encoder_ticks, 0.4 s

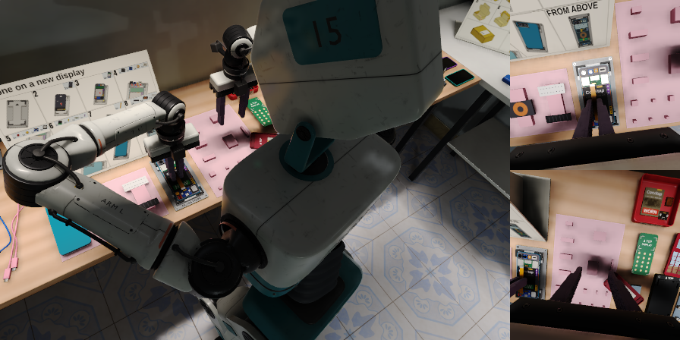R joints 113 38 -105 109 -73 85 -101, 421 -151 926, 0 0 -100, -21 -98 0, 62. L joints 110 27 -110 112 -77 74 -112, 389 84 865, 0 1 -100, -21 -98 -1, 11. Torso joints 288. Base. Camera -91 364 1665, 35 -47 -81, -69 -71 12
3334,2484,858,3284,1217,3010,902,62,3303,2353,792,3324,1172,2888,777,11,288,0,0,2048

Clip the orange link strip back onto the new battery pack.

3334,2485,858,3284,1217,3010,901,62,3297,2347,792,3323,1168,2882,783,9,288,0,0,2048
